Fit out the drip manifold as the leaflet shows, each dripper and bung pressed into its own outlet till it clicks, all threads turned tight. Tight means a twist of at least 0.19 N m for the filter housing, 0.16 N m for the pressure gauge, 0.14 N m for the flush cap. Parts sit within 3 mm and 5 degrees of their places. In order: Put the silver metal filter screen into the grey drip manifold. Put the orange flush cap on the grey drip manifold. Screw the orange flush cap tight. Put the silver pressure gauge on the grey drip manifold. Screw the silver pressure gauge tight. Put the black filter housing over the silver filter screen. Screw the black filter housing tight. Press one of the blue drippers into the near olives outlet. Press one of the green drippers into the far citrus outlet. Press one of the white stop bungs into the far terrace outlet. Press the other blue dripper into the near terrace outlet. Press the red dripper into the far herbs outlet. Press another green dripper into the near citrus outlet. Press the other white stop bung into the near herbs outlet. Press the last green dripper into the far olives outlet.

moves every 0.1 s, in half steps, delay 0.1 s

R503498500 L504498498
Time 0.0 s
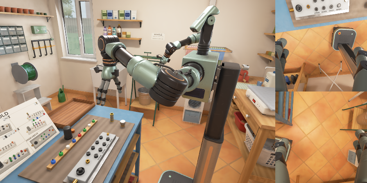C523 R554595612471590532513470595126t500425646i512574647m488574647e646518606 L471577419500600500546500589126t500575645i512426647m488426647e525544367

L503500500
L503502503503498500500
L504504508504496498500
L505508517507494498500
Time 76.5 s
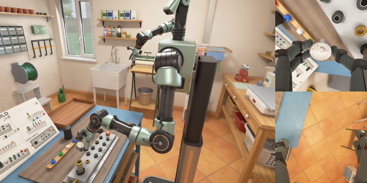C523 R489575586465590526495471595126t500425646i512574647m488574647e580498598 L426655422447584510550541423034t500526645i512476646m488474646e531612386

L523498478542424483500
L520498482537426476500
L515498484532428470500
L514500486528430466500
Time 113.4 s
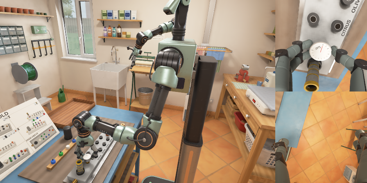C523 R489575586465590526495471595126t500425646i512574647m488574647e580498598 L437665412500600500599500489033t500526645i512476646m488475646e513611390

hold
L501498498502504501500
hold
L501498498500502500500
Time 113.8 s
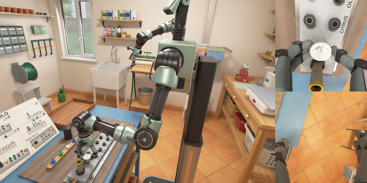C523 R489575586465590526495471595126t500425646i512574647m488574647e580498598 L437665412500600500598500479033t500526645i512476646m488475646e513611389

hold
Lt500488497i500510498m500509498
Lt500496499i500503499m500503499
Lt500501500i500499500m500499500
L501498498t500502500i500498500m500498500
Lt500503500i500497500m500497500
Lt500504500i500496500m500496500
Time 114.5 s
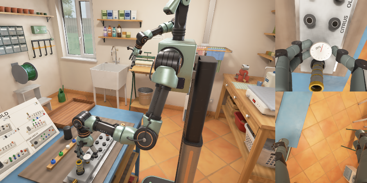C523 R489575586465590526495471595126t500425646i512574647m488574647e580498598 L437665412500600500598500479037t500528645i512474647m488473646e513611389

Lt500505500i500495500m500496500
Lt500503500m500497500
hold
Lm500499500
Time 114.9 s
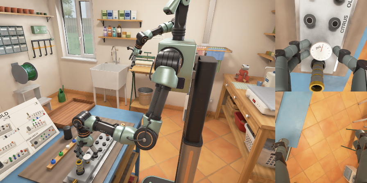C523 R489575586465590526495471595126t500425646i512574647m488574647e580498598 L437665412500600500598500478046t500533645i512469647m488469646e513611389

L503494500i500499500
L503476500
L497458503502498504500t500504500i500496500m500496500
L485458521506488518500t500509500i500492500m500491500
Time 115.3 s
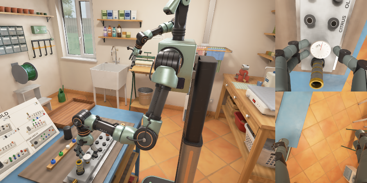C523 R489575586465590526495471595126t500425646i512574647m488574647e580498598 L437662412500600500598500478047t500533645i512468647m488469646e513610389

L476470539510478532500t500508500i500492500
L470482550516470541500
L467488553520466545500
L467492556525464546500
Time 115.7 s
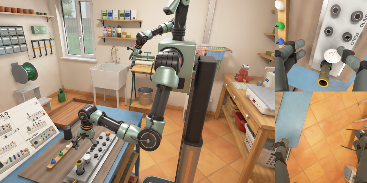C523 R489575586465590526495471595126t500425646i512574647m488574647e580498598 L430656421476597507597524496063t500541645i512461647m488461646e517612389

L466496555530464545500
L464498553537464540500
L462500556544462538500
L457502563553460530500
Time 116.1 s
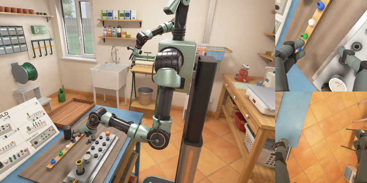C523 R489575586465590526495471595126t500425646i512574647m488574647e580498598 L422655433445582517582549530064t500541645i512460647m488460646e528615396

L452504569562460522500
L442504577568462509500
L439506582569466497500
L441504576560474487500
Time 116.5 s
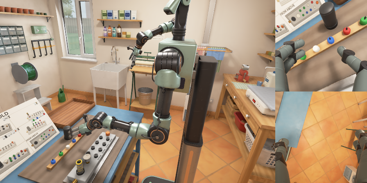C523 R489575586465590526495471595126t500425646i512574647m488574647e580498598 L410656449429563531561534571064t500541645i512460647m488460646e529617407

L448506566550482484500
L460504550533490485500
L472502534520494491500
L486500517
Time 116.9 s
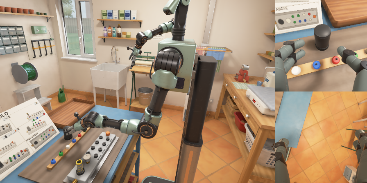C523 R488575586465590526495471595126t500425646i512574647m488574647e580498598 L399658463431559542553503585064t500541645i512460647m488460646e517616416

hold
L503498497500500500500
L503498497
hold
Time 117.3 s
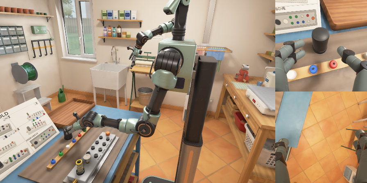C523 R489575586465590526495471595126t500425646i512574647m488574647e580498598 L398658464431559543553500585064t500541645i512460647m488460646e515615417

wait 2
L482514509
L466530519
L456538526
L457536524t500496500i500504500m500504500
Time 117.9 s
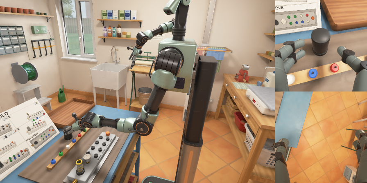C523 R489575586465590526495471595126t500425646i512574647m488574647e580498598 L395661466431559543553500585064t500541645i512460647m488460646e510614420

L464528519t500495500i500505500m500505500
L477518512t500495500i500505500m500505500
L491508505500498500500t500496500
L500500500t500499500
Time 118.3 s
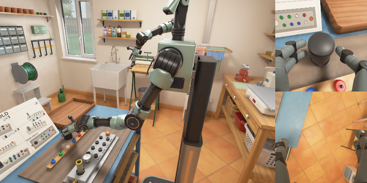C523 R488575586465590526495471595126t500425646i512574647m488574647e580498598 L387668471431559543553500585056t500537646i512464647m488464646e500610424

hold
Lt500496500i500504500m500504500
Lt500495500i500505500m500505500
Lt500495500i500505500m500505500
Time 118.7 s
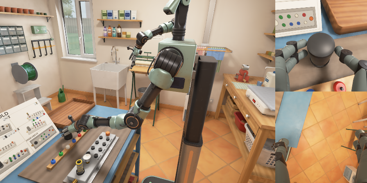C523 R489575586465590526495471595126t500425646i512574647m488574647e580498598 L387668471431559542552500585052t500535646i512466647m488466646e500610425

Lt500495500i500505500m500505500
Lt500499500i500501500m500501500
Lt500493498i500505499m500504499
Lt500487496i500509497m500509498
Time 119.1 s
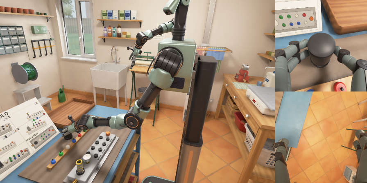C523 R489575586465590526495471595126t500425646i512574647m488574647e580498598 L386668471431559542552500585045t500532646i512469647m488469647e500610425

Lt500482495i500513497m500513497
Lt500484495
Lt500484496i500513497m500513497
hold
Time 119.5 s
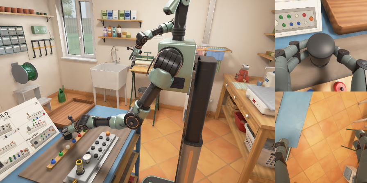C523 R489575586465590526495471595126t500425646i512574647m488574647e580498598 L386668471431559542552500585042t500529645i512470646m488470646e500610425

hold
L506476492
L514454480498496499500
L526438459500490497500
L541430438500484497500
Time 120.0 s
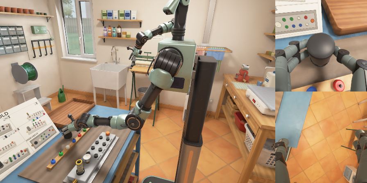C523 R488575586465590526495471595126t500425646i512574647m488574647e580498598 L387664470431559541551500586042t500529645i512470646m488470646e503611423

L552432421498480496500
L558438410498476496500
L560446404498472496500
L561452403498468496500
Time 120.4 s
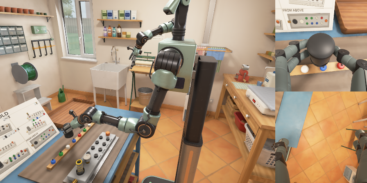C523 R489575586465590526495471595126t500425646i512574647m488574647e580498598 L398650454427562530538500592042t500529645i512470646m488470646e517616414

L565456398498466499500
L566462397500466500500
L568470395500468503500
L566474397499468504500
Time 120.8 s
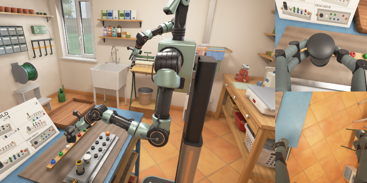C523 R489575586465590526495471595126t500425646i512574647m488574647e580498598 L411641433424563512516500599042t500529645i512470646m488470646e530616399

L566482394499470504500
L563486397499474504500
L557494407499478504500
L549500424501484506500
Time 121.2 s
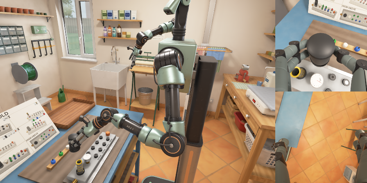C523 R489575586465590526495471595126t500425646i512574647m488574647e580498598 L425637410421561496495501600042t500529645i512470646m488470646e541606375

L538506441500488503500
L527508457500492503500
L515504479
hold
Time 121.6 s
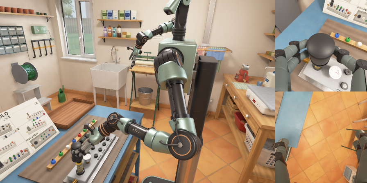C523 R489575586465590526495471595126t500425646i512574647m488574647e580498598 L433638397420559489486500599042t500529645i512470646m488470646e544593358

L503498500
hold
hold
L500500500501500493500
